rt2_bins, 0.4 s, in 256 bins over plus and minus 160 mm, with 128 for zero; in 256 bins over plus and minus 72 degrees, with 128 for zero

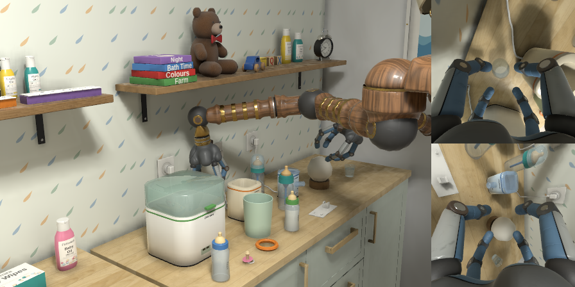R 624 -173 1050, 62 25 -74, 67 -66 34, 77, tips 0 -48 178, 49 0 179, 0 49 179, -49 0 179. L 793 307 958, -2 -15 -99, -7 -99 15, 72, tips 0 46 179, 47 0 179, 0 -46 179, -46 0 179. Base. Camera -605 1354 1561, 77 -59 -24, -61 -79 -2

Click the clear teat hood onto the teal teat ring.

0 128 128 128 128 128 128 154 128 128 128 128 128 128 128 128 128 128 128 128 128 128 105 128 128 128 160 128 128 128 128 128 128 128 128 128 128 128 128 128 128 128
